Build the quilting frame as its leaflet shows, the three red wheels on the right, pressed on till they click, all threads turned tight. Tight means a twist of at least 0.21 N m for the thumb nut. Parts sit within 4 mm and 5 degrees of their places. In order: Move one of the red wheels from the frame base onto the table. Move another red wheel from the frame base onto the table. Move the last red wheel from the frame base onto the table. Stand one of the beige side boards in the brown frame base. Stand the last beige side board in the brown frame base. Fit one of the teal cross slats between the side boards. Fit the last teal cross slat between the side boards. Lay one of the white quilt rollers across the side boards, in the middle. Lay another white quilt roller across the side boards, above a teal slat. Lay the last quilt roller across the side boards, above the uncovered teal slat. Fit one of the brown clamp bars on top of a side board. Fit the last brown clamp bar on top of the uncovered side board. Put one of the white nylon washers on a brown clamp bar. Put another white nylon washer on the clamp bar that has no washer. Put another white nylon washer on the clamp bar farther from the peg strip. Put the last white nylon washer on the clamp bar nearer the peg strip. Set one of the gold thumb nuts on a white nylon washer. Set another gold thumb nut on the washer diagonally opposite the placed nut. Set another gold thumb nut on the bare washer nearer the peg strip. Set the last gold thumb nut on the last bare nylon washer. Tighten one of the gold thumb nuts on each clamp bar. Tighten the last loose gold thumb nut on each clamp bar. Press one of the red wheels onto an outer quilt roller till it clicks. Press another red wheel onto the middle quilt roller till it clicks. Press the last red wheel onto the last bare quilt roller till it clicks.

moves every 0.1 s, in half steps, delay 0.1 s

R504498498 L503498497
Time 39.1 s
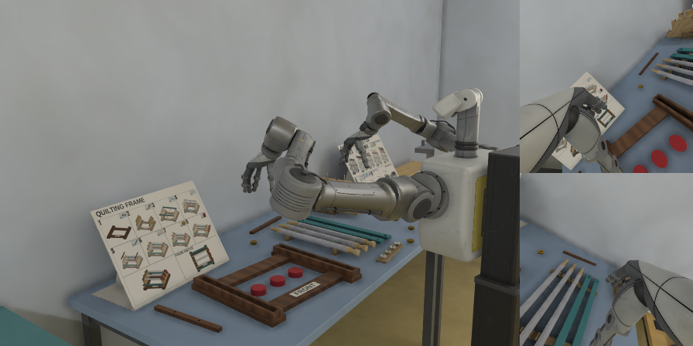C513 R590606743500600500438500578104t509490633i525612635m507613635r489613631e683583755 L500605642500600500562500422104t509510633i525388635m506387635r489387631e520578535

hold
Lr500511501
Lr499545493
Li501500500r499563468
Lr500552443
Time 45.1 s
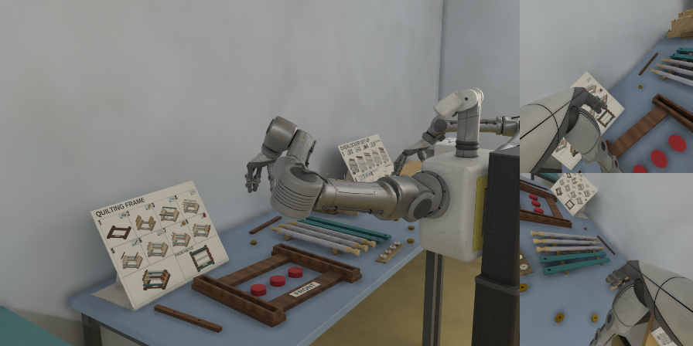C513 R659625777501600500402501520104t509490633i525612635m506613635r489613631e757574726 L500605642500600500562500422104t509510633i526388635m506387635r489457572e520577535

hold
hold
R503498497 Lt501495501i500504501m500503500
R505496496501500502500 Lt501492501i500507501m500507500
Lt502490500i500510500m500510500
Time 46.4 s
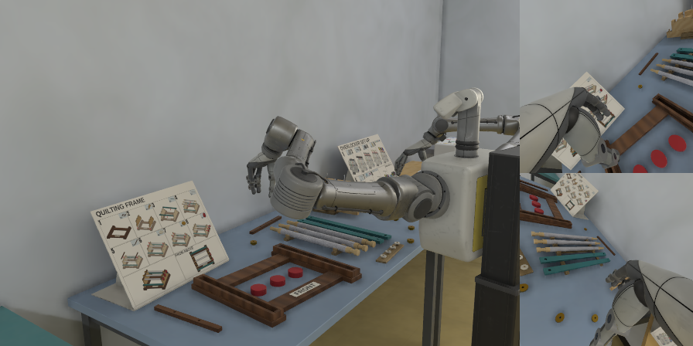C513 R660625777500600500402500520104t509490633i525612635m506613635r489613631e758572725 L500605641500600500563500422063t512488634i526409636m506408635r489457571e520577535

Lt500493500i500504500m500505500r500500499
L501498497t499506500i500498500m500499500r500500501
Li500499500
R502496499 L501496497r500500501
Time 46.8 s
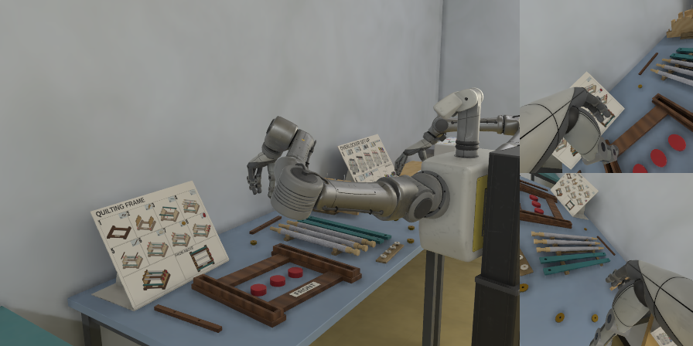C513 R660625777500600500402500520104t509490633i525612635m506613635r489613631e758572725 L501605641500600500562500422054t513483634i525412636m506413635r489456571e520578534

R501490497e497498503 L501490497e499494503
R501482497e497488503 L501482497e498486501
R501474497e499478503 L501474497e498476501
R502466499e500470504 L502466495e498466501
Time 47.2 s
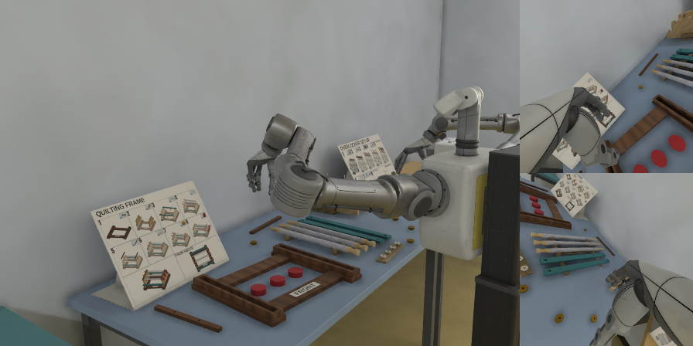C513 R660622777500600500402500520104t509490633i525612635m506613635r489613631e758571725 L500602641500600500563500422061t512488634i525411636m506411635r489456572e520576535

R501458497e498464505 L502458495e500460500
R501450497e497460503 L501450497e501452502
R501446497e499462503 L501448497e502452504
R502452499e499464503 L501452497e501454502
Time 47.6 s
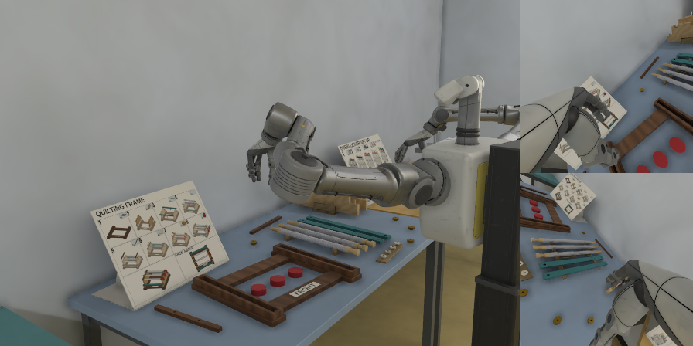C513 R660613777500600500402500520104t509490633i525612635m506613635r489613631e758563725 L501593641500600500562500422061t512488634i525411636m506411635r489456572e520568535

R502458499e500464504 L501456497e498458501
R501456497e500462504 L501456497e498458501
R501450497e499458503 L501452497e498454501
R503450497e499458503 L502452495e500452500
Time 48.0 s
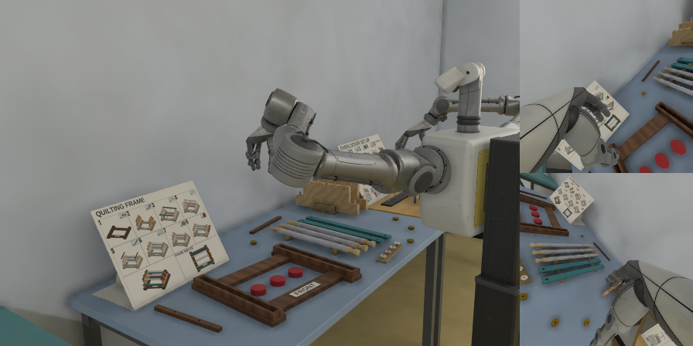C513 R660605777500600500402500520104t509490633i525612635m506613635r489613631e758554725 L500585641500600500562500422061t512488634i525411636m506411635r489456572e520559535

R504452498e497458503 L502452495e500452500
R502458499e497460503 L503456497e498456501
R501454497e497460503 L501456497e499456503
R501456497e497462503 L501456497e498458501
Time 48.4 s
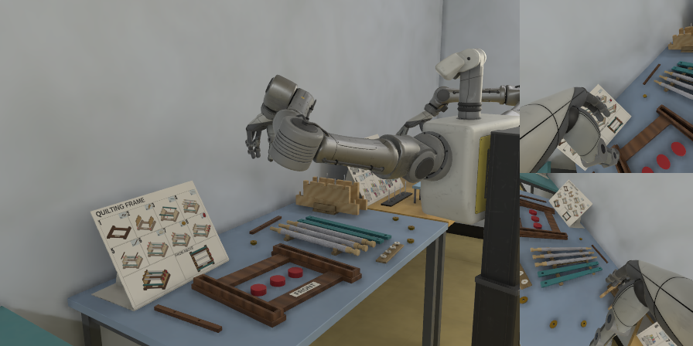C513 R660594777500600500402500520104t509490633i525612635m506613635r489613631e758544725 L501574641500600500562500422061t512488634i525411636m506411635r489456572e520549535

R501454497e497462503 L500454496e498456501
R501456497e498462505 L502456495e498458501
R501454497e497460503 L502454495e498456501
R501454497e497460503 L501454497e499454503
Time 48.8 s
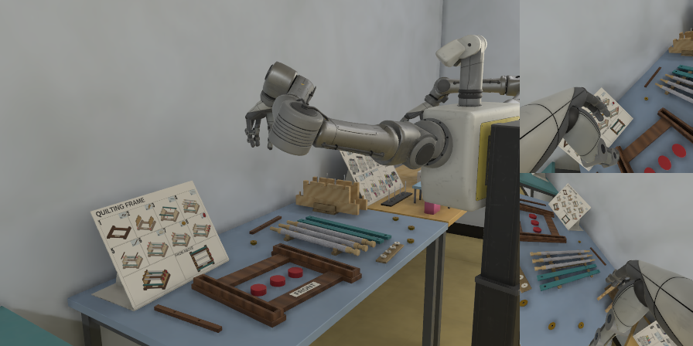C513 R660585777500600500402500520104t509490633i525612635m506613635r489613631e758535725 L501565641500600500562500422061t512488634i525411636m506411635r489456572e520540535

R502454499e499462503 L501456497e501456502
R504458498e499466503 L501460497e500460500
R503460497e499466503 L502460495e498462501
R501458497e498462505 L502458495e498460501
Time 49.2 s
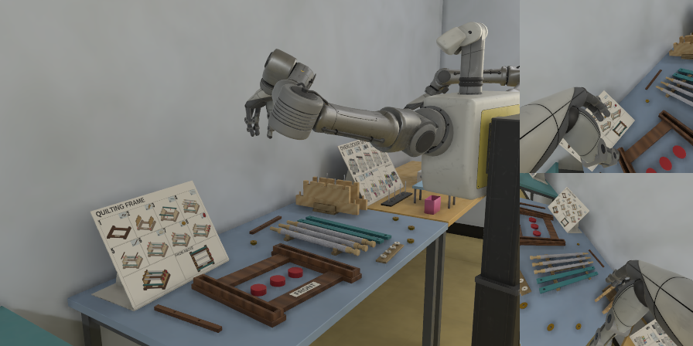C513 R660576777500600500402500520104t509490633i525612635m506613635r489613631e758526725 L500556641500600500563500422061t512488634i525411636m506411635r489456572e520531535

R501454497e498460505 L503454497e498454501
R501452497e497458503 L501452497e499452503
R501456497e497462503 L500456496e501456502
R501460497e497468503 L500460496e500462500
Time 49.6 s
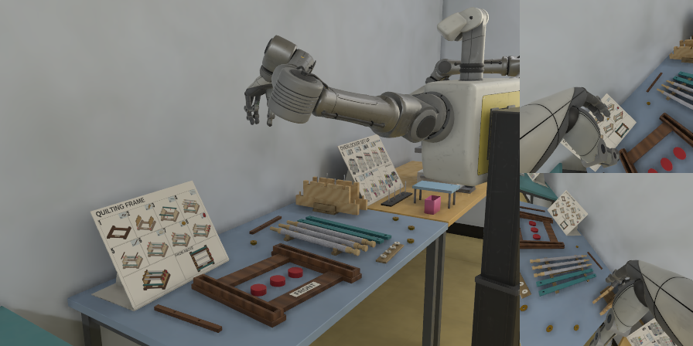C513 R660567777500600500402500520104t509490633i525612635m506613635r489613631e758517725 L501547641500600500563500422061t512488634i525411636m506411635r489456572e520522535

R501462497e498470505 L501464497e498464501
R504460498e500466504 L503460497e498460501
R504456498e498460505 L502456495e498456501
R503458497e497458503 L502456495e498458501
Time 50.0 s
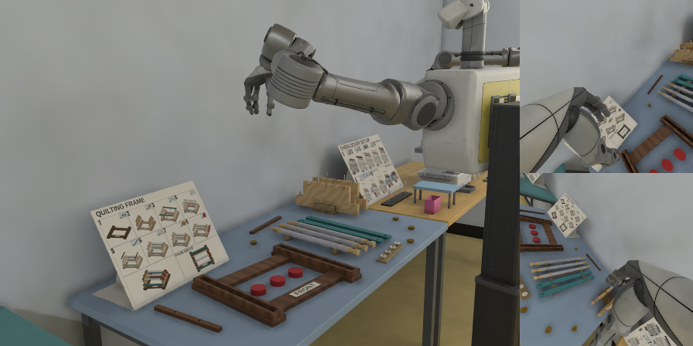C513 R660559777500600500402500520104t509490633i525612635m506613635r489613631e758509725 L500539641500600500562500422061t512488634i525411636m506411635r489456572e520513535

R501464497e498462505 L502466495e498464501
R501472497e498474505 L500474496e498472501
R501482497e498486505 L501482497e499482503
Le499492503
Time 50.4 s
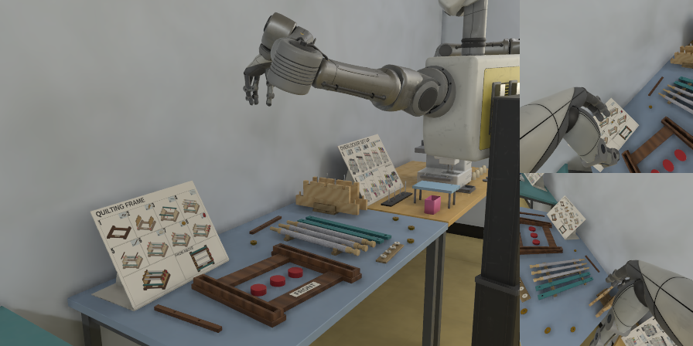C513 R660552777500600500402500520104t509490633i525612635m506613635r489613631e758500725 L500532641500600500563500422061t512488634i525411636m506411635r489456572e520506535

hold
hold
L497514497
L488534498
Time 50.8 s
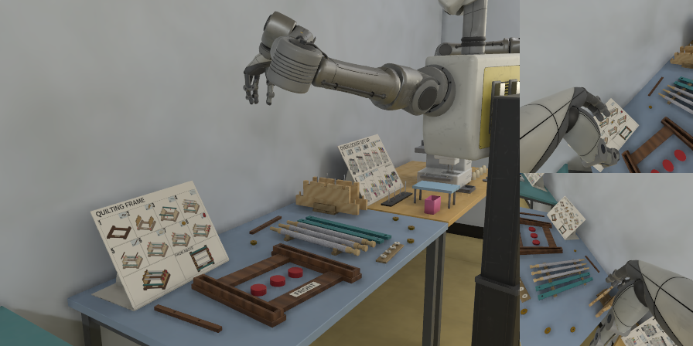C513 R660552777500600500402500520104t509490633i525612635m506613635r489613631e758499725 L500532641500600500563500422061t512488634i525411636m506411635r489456572e520505535

R501496497 L480560500500504500500
L474582500500508500500
L475598497500508500500
L479602496501508502500
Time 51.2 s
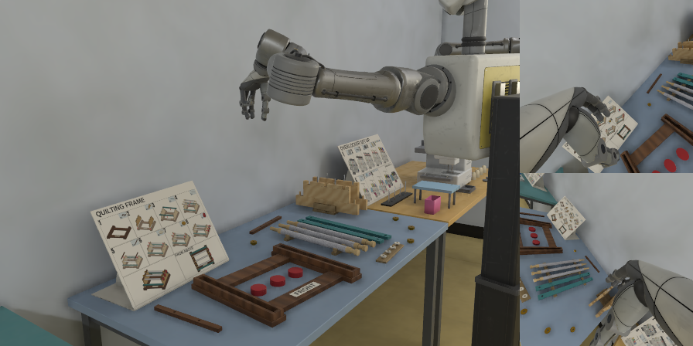C513 R660552777500600500402500520104t509490633i525612635m506613635r489613631e758499725 L496546642500600500560499420061t512488634i525411636m506411635r489456572e518513534

L486606493501510502500
L492606490501510502500
L498606490500510500500
L502606490500510500500
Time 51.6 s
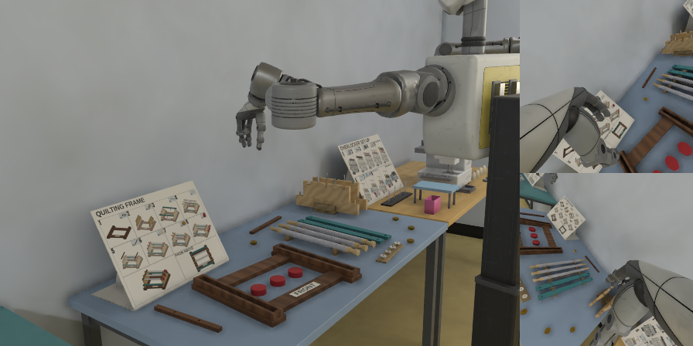C513 R660552777500600500402500520104t509490633i525612635m506613635r489613631e758499725 L493566641500600500555500416061t512488634i525411636m506411635r489456572e519527532

L508604492503510501500
L510606494503510501500
L515606494501508502500
L519606494500508500500
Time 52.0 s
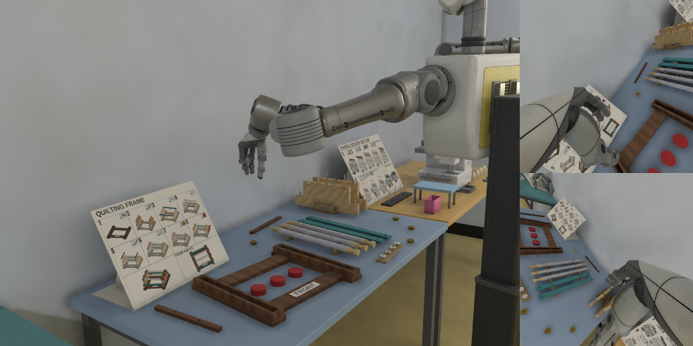C513 R660552777500600500402500520104t509490633i525612635m506613635r489613631e758499725 L494591640500600500547500412061t512488634i525411636m506411635r489456572e522541530

L524604496500510500500
L526604496500510500500
L527602497501510502500
L528602499501510502500
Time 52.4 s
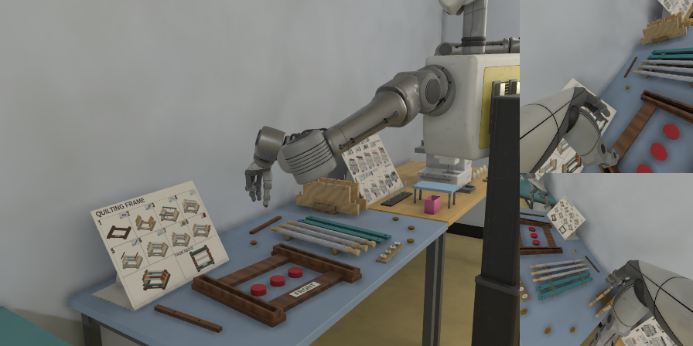C513 R660552777500600500402500520104t509490633i525612635m506613635r489613631e758499725 L499614640500600500541500409061t512488634i525411636m506411635r489456572e527556530

L529602501500510500500
L529604501502510499500
L527604502502508499500
L525604503501508502500
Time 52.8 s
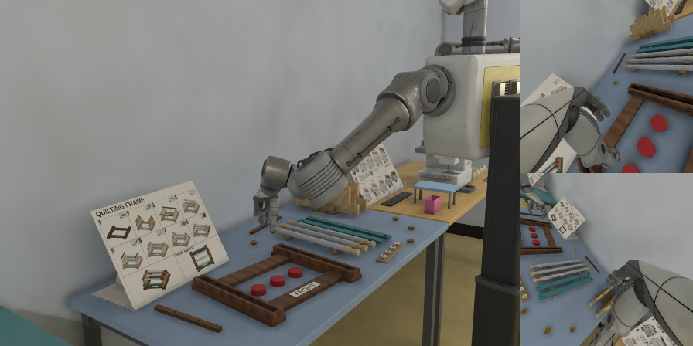C513 R660552777500600500402500520104t509490633i525612635m506613635r489613631e758499725 L505636640500600500534500406061t512488634i525411636m506411635r489456572e533570532

L523604503501510502500
L521604504500510500500
L514602503500508500500
L509594501501506502500
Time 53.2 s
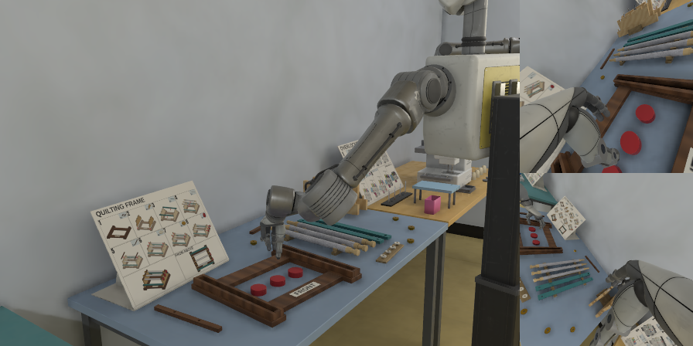C513 R660552777500600500402500520104t509490633i525612635m506613635r489613631e758499725 L509658641500600500528500404061t512488634i525411636m506411635r489456572e539582536

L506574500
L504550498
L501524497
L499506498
